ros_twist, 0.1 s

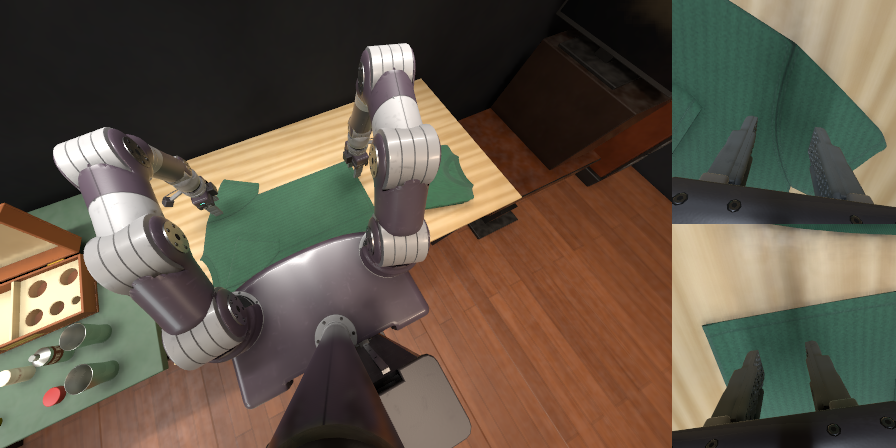R 427 -306 90, 0 0 -100, -100 0 0, 42. L 500 226 93, 0 0 -100, 100 0 0, 51. Base. Camera -7 -24 837, 32 -15 -94, -42 -91 0

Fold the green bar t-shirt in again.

right_twist: {linear: {x: 0.106, y: 0.005, z: -0.042}, angular: {x: 0.00, y: 0.00, z: 0.00}}
right_gripper: {position: 0.042}
left_twist: {linear: {x: 0.147, y: -0.045, z: -0.044}, angular: {x: -0.02, y: -0.02, z: 0.00}}
left_gripper: {position: 0.051}
cmd_vel: {linear: {x: 0.000, y: 0.000}, angular: {z: 0.00}}
